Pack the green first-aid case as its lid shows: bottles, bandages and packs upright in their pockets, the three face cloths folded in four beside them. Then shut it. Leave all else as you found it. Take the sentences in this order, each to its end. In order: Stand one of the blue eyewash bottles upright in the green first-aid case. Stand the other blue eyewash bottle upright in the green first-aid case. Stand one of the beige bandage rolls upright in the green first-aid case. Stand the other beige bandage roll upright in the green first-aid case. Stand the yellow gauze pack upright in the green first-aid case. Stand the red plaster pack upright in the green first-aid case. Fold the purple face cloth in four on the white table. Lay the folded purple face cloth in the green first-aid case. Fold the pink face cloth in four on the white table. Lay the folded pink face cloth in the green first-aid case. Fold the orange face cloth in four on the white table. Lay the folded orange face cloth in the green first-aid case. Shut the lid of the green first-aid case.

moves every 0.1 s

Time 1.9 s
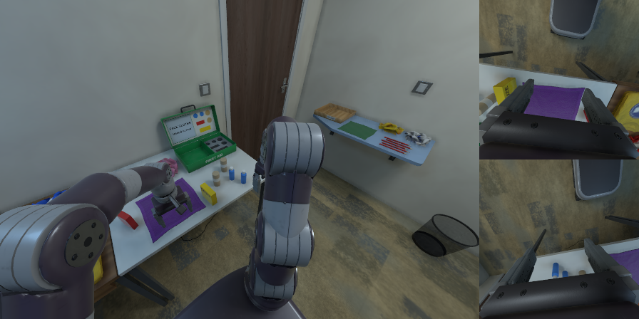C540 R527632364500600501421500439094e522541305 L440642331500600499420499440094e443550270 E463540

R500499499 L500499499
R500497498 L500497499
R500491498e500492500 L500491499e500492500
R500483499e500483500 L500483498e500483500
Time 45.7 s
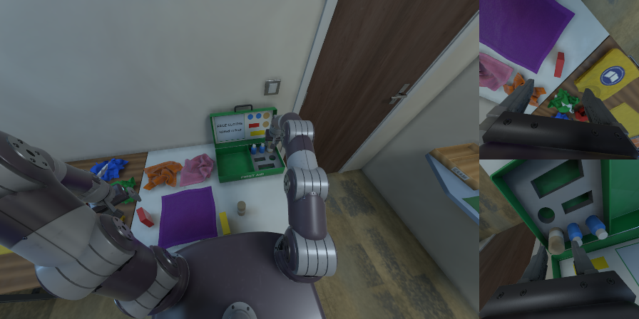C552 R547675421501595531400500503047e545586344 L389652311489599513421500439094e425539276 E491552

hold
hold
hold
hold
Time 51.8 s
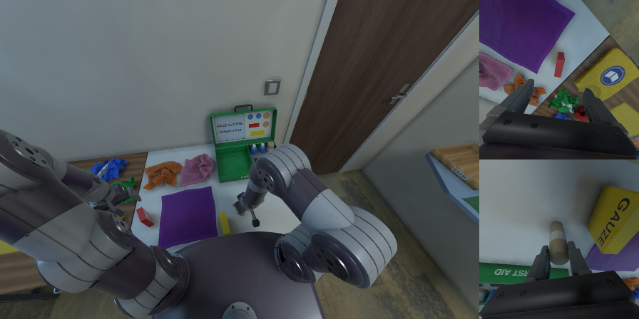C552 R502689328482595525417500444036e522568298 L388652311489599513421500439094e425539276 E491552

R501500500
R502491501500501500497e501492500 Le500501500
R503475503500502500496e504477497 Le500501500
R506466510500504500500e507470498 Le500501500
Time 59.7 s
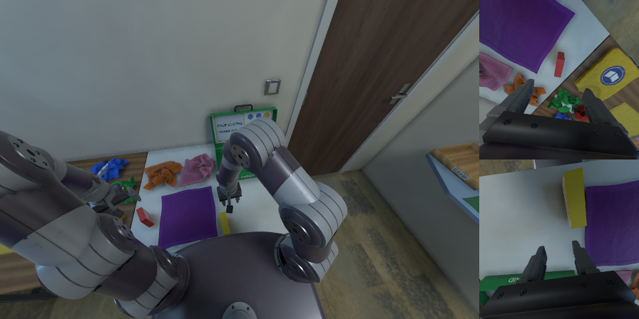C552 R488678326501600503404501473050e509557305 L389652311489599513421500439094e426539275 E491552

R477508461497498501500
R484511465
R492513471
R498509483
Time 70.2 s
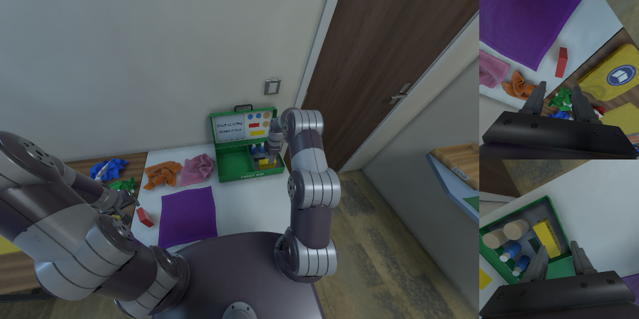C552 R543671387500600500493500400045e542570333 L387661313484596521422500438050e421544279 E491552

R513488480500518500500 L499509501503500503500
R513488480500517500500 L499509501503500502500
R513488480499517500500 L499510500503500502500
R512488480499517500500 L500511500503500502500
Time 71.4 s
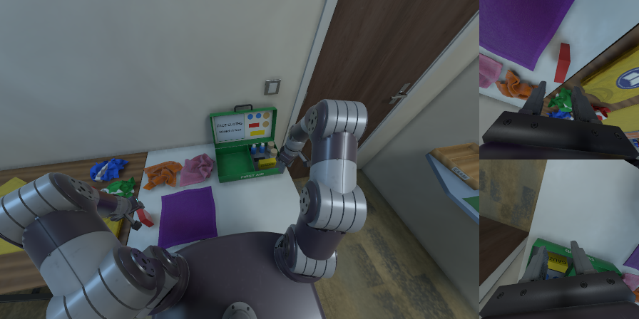C552 R555660364499600503424501435045e549552315 L385674316477593529421500438050e426561274 E491552

R506495483502517501500 L500506500
R506496483502517501500 L499506500
R506496483501517501500 L499506501
R506496483501517501500 L499506501
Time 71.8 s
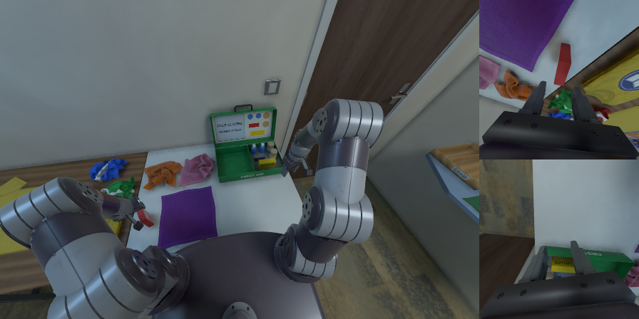C552 R558658357498600506410501457045e550549309 L385677316477593530422500438050e426565274 E491552

R506496483501517501500 L499507501
R507495484501517501500 L499506501
R506496485501516501500 L499505501
R504497490500510500500 L499503500
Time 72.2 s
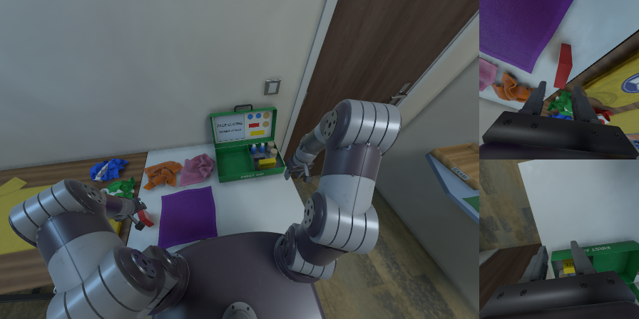C552 R561657350498600509402500482045e551546303 L384680317477593530421500438050e425568275 E491552

hold
R500500499500500500500
hold
hold
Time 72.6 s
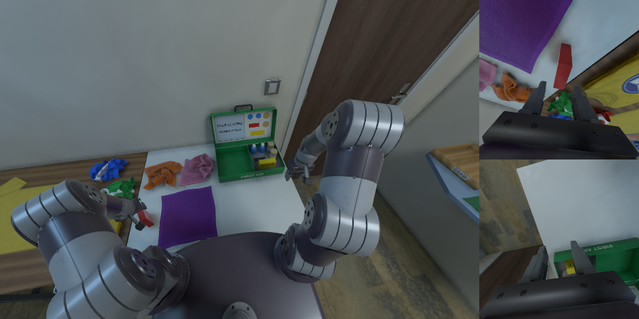C552 R561657349499600509401500484045e551545303 L384681317477593530421500438050e425568275 E491552

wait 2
L501499499
hold
L500499499
hold
L500499499
hold
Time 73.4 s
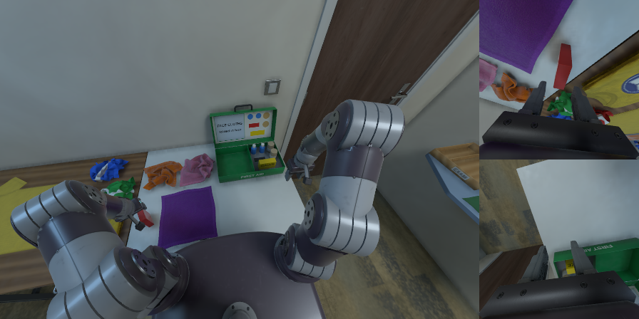C552 R561657349499600509401500484045e551545303 L384680317477593530421500438050e425568275 E491552

L501503499
L501510497
L501516497500501500500
L500518498
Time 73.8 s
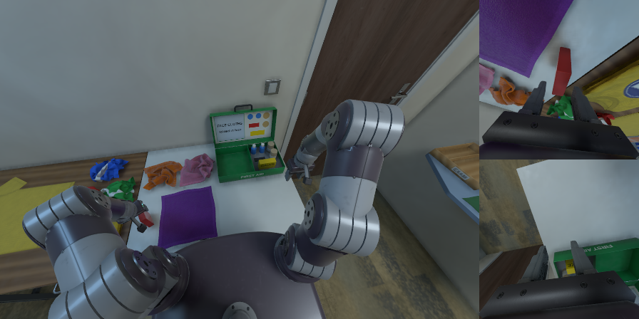C552 R561657349499600509401500484045e551545303 L385686316477593530421500439050e426572275 E491552

L500518499e496514503
Re500500501 L501517499e495513505
L500513499
hold
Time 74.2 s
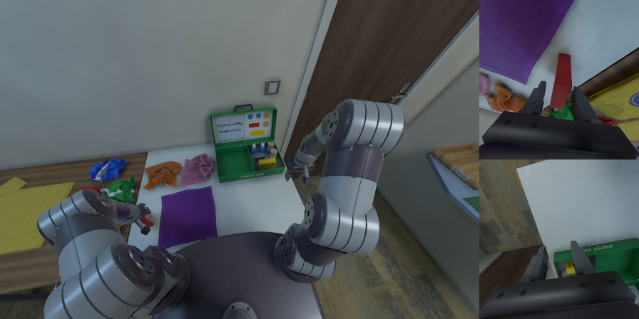C552 R561657349499600509401500484045e551545303 L385692316477593530421500439050e424578276 E491552

hold
hold
hold
L500500500500500500497
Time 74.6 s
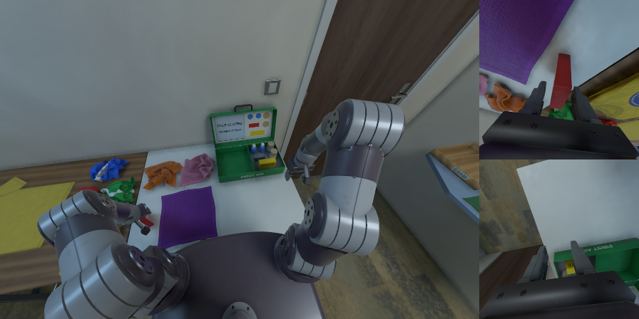C552 R561657349499600509401500484045e551545303 L385692316477593530421500439050e424578276 E491552

L500500500500500500496
hold
L501499499500500500497
hold
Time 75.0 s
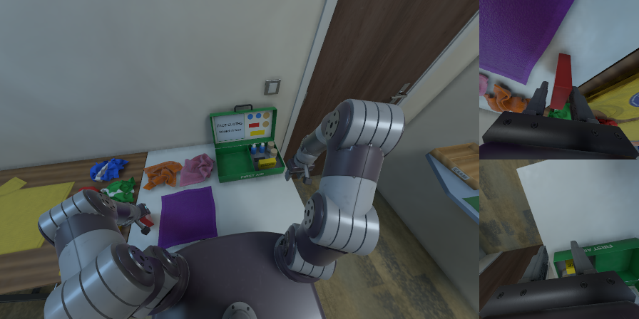C552 R561657349499600509401500484045e551545303 L385692316477593530421500439043e424579276 E491552

L500499499500500500497
hold
L500499499500500500497
hold
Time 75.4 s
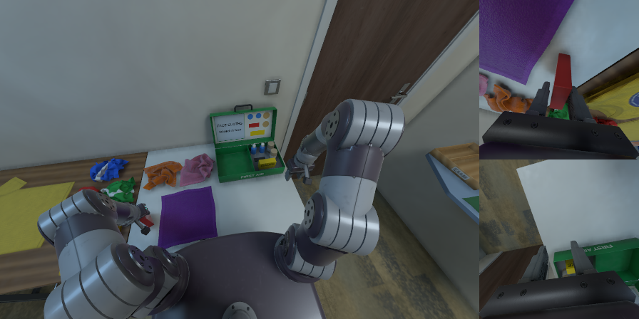C552 R561657349499600509401500484045e551545303 L385692316477593530421500439037e424578276 E491552

L500499499500500500497
hold
L500499500500500500497
hold
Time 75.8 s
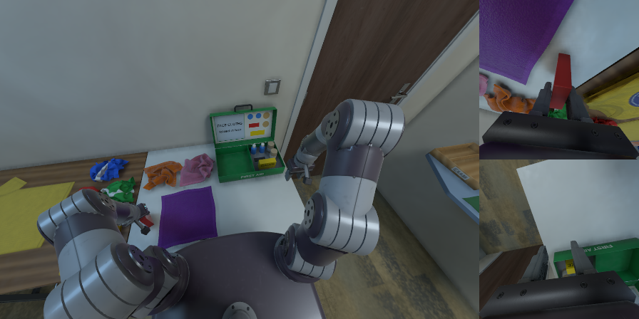C552 R561657349499600509401500484045e551545303 L385692316477593530421500439031e424578276 E491552

L500500499500500500497
hold
hold
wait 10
L501499500500500500505
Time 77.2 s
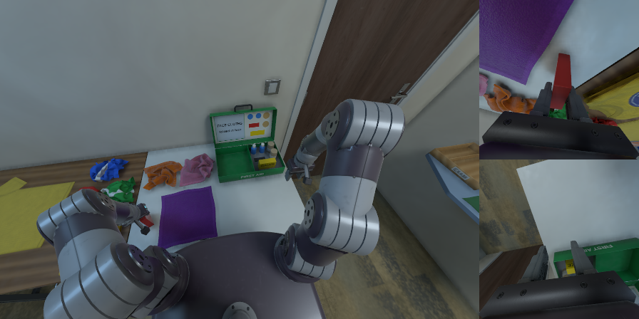C552 R561657349499600509401500484045e551545303 L385692316477593529421500439030e424578276 E491552

hold
hold
hold
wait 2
L500496499
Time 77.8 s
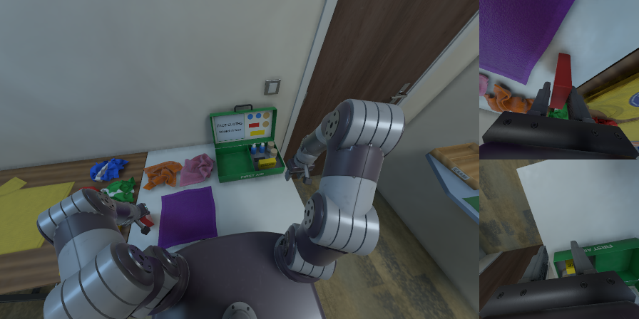C552 R561657349499600509401500484045e551545303 L385692316477593529421500439035e424578276 E491552

L500493499
hold
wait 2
L500499499500500500497
hold
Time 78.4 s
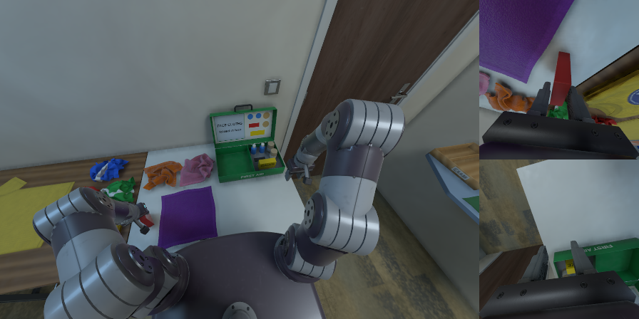C552 R561657349499600509401500484045e551545303 L385691316477593529421500439035e424576276 E491552

hold
L500500500500500500496
hold
L500499499
L500499499501500500497
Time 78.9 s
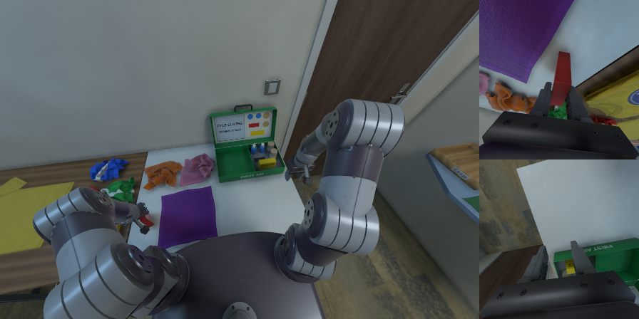C552 R561657349499600509401500484045e551545303 L385691316477593529421500439031e424576276 E491552

L501499499
L501499499500500500497
hold
hold
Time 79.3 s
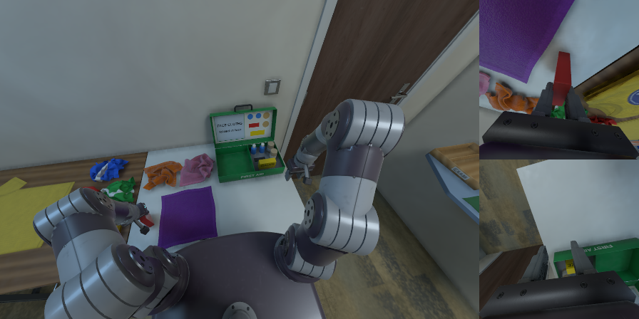C552 R561657349499600509401500484045e551545303 L385691316477593530421500439026e424577276 E491552

hold
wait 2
L500483500
L502467502500501500500
L510464510500505500500
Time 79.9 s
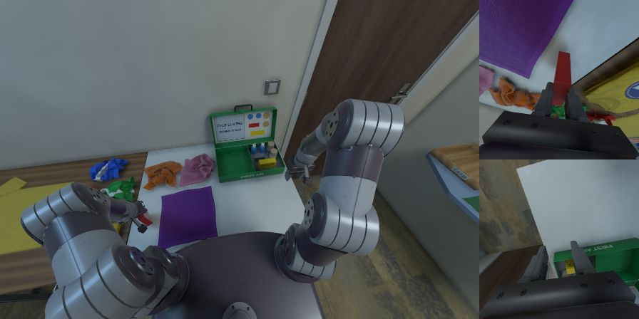C552 R561657349499600509401500484045e551545303 L385684317477593530421500439026e424570276 E491552

L518467519500510500500
L524473527500514500500
L528479532500516500500
L530481534500517500500
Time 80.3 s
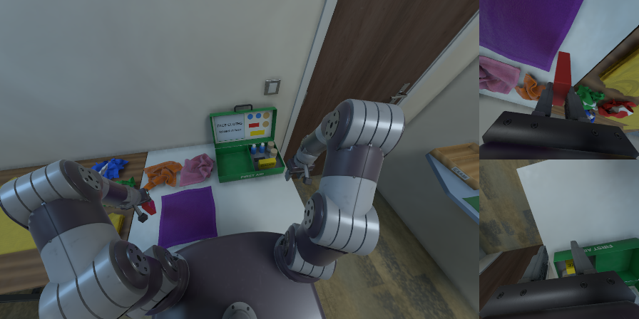C552 R561657349499600509401500484045e551545303 L394672328483593533411499455026e427559281 E491552

L531482533500518499500
L533485531500518499500
Re500500499 L534488529501517500500e508489517
Re500500498 L535490526501517500500e509493515
